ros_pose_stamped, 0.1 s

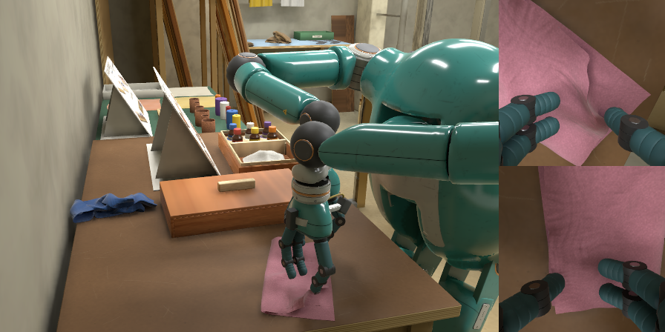R 399 31 46, 3 2 -100, 81 -59 1, 27, tips 0 -23 145, 12 21 146, -12 22 146. L 491 136 46, 1 0 -100, 3 100 0, 36, tips 0 27 145, 12 -26 147, -12 -26 146. Base. Camera 928 692 502, -47 -81 -34, -86 50 0
right_pose: {position: {x: 0.3991, y: 0.0313, z: 0.0463}, orientation: {x: -0.890, y: -0.455, z: -0.017, w: 0.003}}
right_gripper: {position: 0.0272}
right_thumb: {thumb_x: 0.0000, thumb_y: -0.0228, thumb_z: 0.1452}
right_index: {index_x: 0.0115, index_y: 0.0213, index_z: 0.1461}
right_middle: {middle_x: -0.0115, middle_y: 0.0217, middle_z: 0.1463}
left_pose: {position: {x: 0.4913, y: 0.1356, z: 0.0457}, orientation: {x: 0.013, y: 1.000, z: -0.002, w: 0.003}}
left_gripper: {position: 0.0363}
left_thumb: {thumb_x: 0.0000, thumb_y: 0.0273, thumb_z: 0.1453}
left_index: {index_x: 0.0115, index_y: -0.0260, index_z: 0.1467}
left_middle: {middle_x: -0.0115, middle_y: -0.0262, middle_z: 0.1464}
base: {forward: 0.0000, left: 0.0000, turn_left: 0.000}

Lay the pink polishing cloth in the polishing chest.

right_pose: {position: {x: 0.3991, y: 0.0313, z: 0.0624}, orientation: {x: -0.890, y: -0.455, z: -0.016, w: 0.003}}
right_thumb: {thumb_x: 0.0000, thumb_y: -0.0231, thumb_z: 0.1451}
right_index: {index_x: 0.0115, index_y: 0.0215, index_z: 0.1462}
right_middle: {middle_x: -0.0115, middle_y: 0.0216, middle_z: 0.1462}
left_pose: {position: {x: 0.4912, y: 0.1356, z: 0.0618}, orientation: {x: 0.014, y: 1.000, z: -0.001, w: 0.002}}
left_gripper: {position: 0.0362}
left_thumb: {thumb_x: 0.0000, thumb_y: 0.0275, thumb_z: 0.1452}
left_index: {index_x: 0.0115, index_y: -0.0266, index_z: 0.1468}
left_middle: {middle_x: -0.0115, middle_y: -0.0266, middle_z: 0.1463}
base: {forward: -0.0001, left: 0.0002, turn_left: 0.000}
